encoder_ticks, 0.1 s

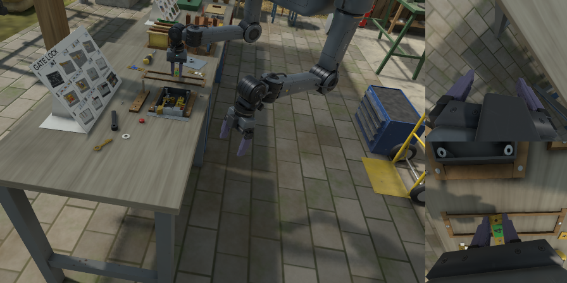R joints -11 0 11 104 37 -94 74, 338 -364 52, 0 0 -100, 86 -51 0, 28. L joints -5 0 1 106 2 -92 -3, 441 253 107, 18 0 -98, 0 -100 0, 94. Torso joints 628. Base. Camera 970 837 761, -46 -61 -64, -84 54 10
1923,2051,2169,3228,2464,984,2889,28,1996,2044,2059,3256,2068,1007,2017,94,628,0,0,2048

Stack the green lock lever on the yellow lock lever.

1912,2073,2139,3271,2415,947,2826,0,1996,2044,2060,3256,2068,1007,2017,94,628,0,0,2048
